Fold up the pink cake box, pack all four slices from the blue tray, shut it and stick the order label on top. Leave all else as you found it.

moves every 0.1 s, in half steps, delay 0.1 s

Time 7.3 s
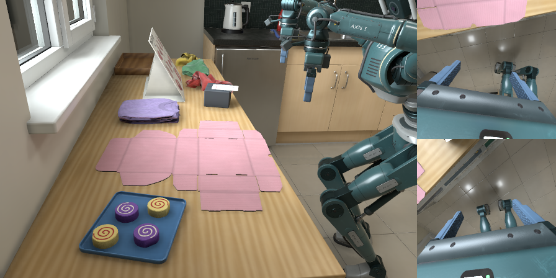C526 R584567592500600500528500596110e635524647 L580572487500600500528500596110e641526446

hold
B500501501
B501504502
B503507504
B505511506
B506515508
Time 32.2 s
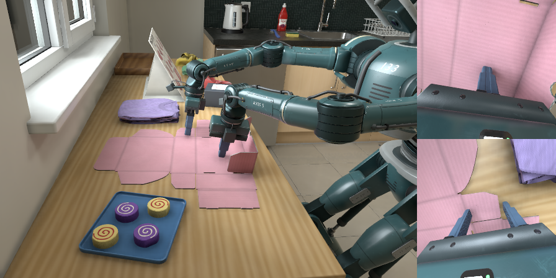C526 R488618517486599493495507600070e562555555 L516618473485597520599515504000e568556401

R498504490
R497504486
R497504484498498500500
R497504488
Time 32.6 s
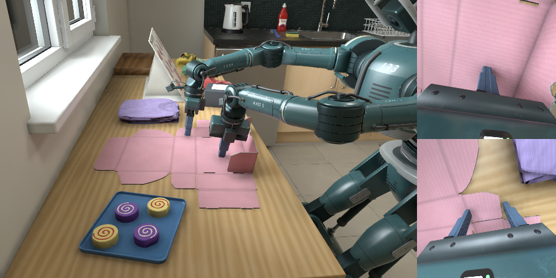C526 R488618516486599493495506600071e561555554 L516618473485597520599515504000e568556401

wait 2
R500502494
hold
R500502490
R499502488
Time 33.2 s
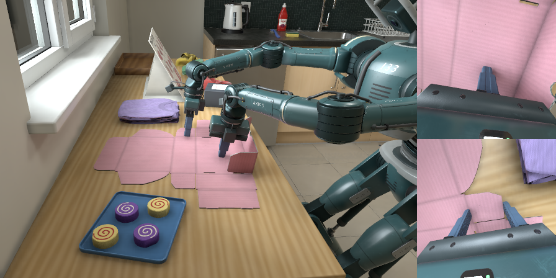C526 R487618515486599493495506600071e561555553 L516618473485597520599515504000e568556401

R499502486
hold
R501502488
hold
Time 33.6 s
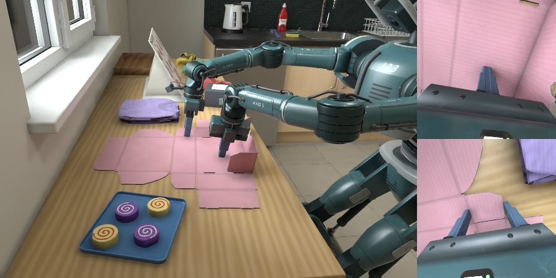C526 R487618515486599494495505600072e561555553 L516618473485597520599515504000e568556401

hold
R500502490
hold
R500496490
R500490490
R501484488
R501480488
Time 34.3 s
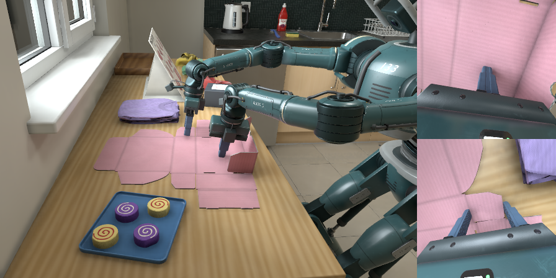C526 R487617515486599494495505600072e561555553 L516618473485597520599515504000e568556401

R501476484
R501474482
R501474480
R501476480
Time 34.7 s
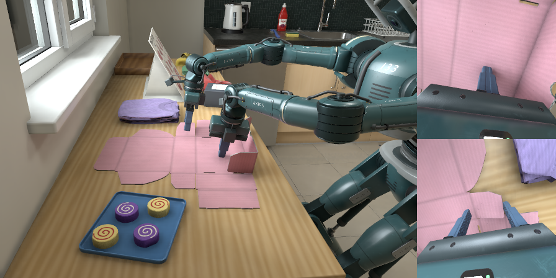C526 R487612514486599494494505600072e561552553 L516618473485597520599515504000e568556401

R500484494
R499498512
R497528522
R497552518
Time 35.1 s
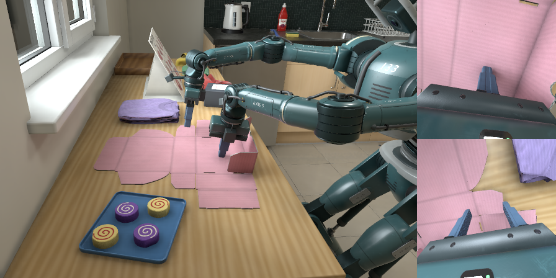C526 R487610515486599493494506600070e561551553 L516618473485597520599515504000e568556401

R498546500
R499518486
R501496484
R501486482
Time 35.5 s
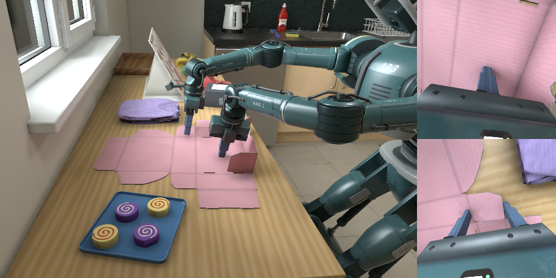C526 R487617515486599493495506600072e561555553 L516618473485597520599515504000e568556401

R501482480
R501482480
R501482478
R501480476
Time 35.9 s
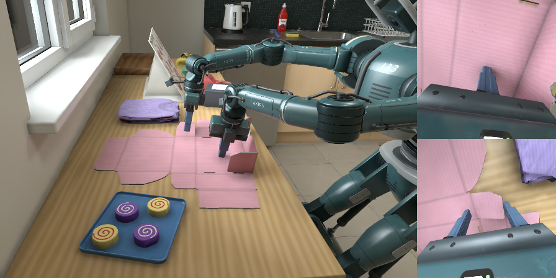C526 R487612514486599494495505600073e561553552 L516618473485597519599515504000e568556401

R501480474
R501480470
R502484460492498498500
R502488448488498497500
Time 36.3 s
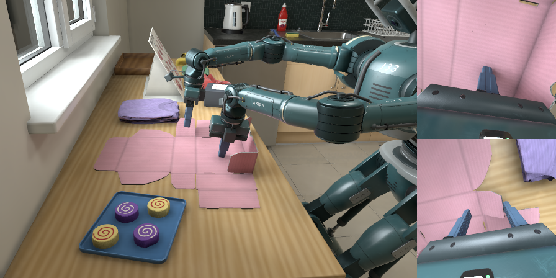C526 R487607510486599494495506600072e561550550 L516618473485597520599515504000e568556401

R503490442482496499500
R503492438476496499500
R503496442474496499500
R502502446474496499500
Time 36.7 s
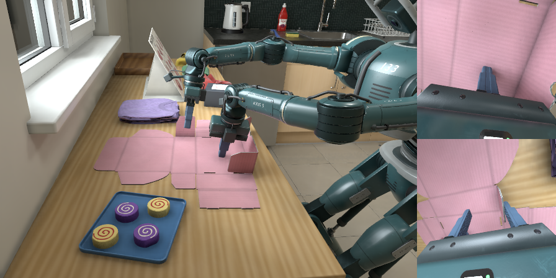C526 R488604497487597480493519598071e560550547 L516618473485597520599515504000e568556401

R502512450474496499500
R500520456476498499500
R500530462478498499500
R501534468482496499500
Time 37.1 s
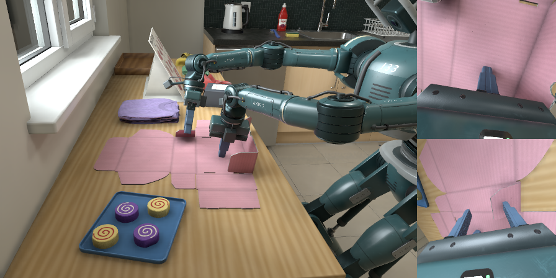C526 R489608486489591460490539592071e560557546 L516618473485597520599515504000e568556401

R501522482488498499500
hold
R498502500
hold
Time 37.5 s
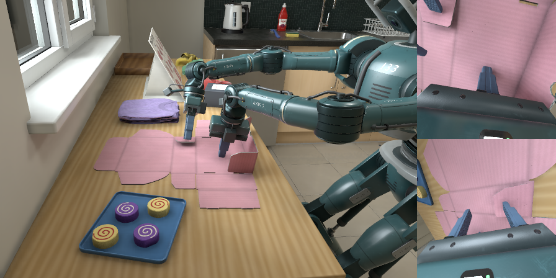C526 R489611484489589456490543589070e560559546 L516618473485597520599515504000e568556401

hold
hold
R498504502
R496506502
hold
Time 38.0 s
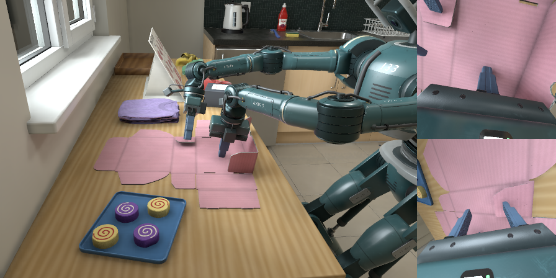C526 R489611484489589456490543590070e560559546 L516618473485597520599515504000e568556401

hold
hold
R495494524514502501460
R492486548530504499460
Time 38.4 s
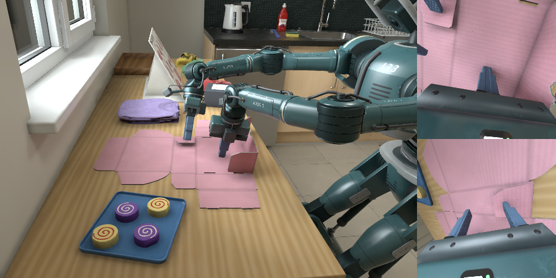C526 R489611484489589456490543589070e560559546 L516618473485597520599515504000e568556401

R487484566540506500460
R483490573546506502460
R481494571544506502460
R483498559536506502460
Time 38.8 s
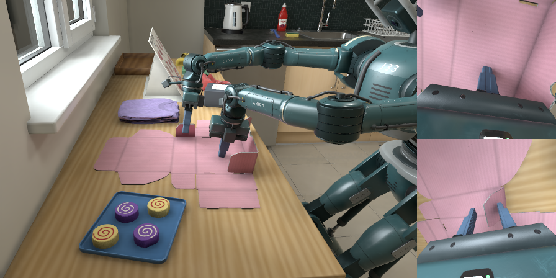C526 R487608497487598482493517598043e560553542 L516618473485597520599515504000e568556401

R491500534520502501466
R495500512
R498502502
hold
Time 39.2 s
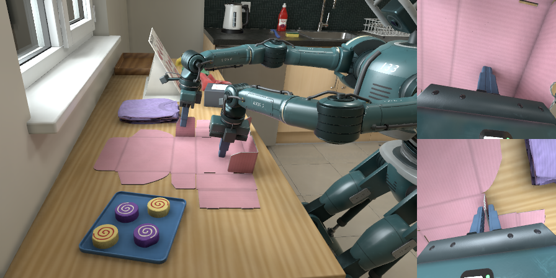C526 R484608505486599499495500600007e560551538 L516618473485597520599515504000e568556401

hold
R502498500501500512500
R506494502501500526500
R512490503498500536500
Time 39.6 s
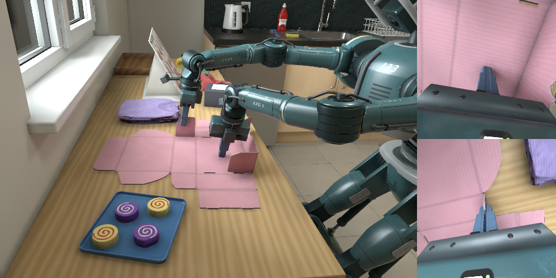C526 R485607505483598500495499600003e560550542 L516618473485597520599515504000e568556401

R516488503496500542500
R522488503498500548500
R528488503498500552500e529468569
R536492502498498538500
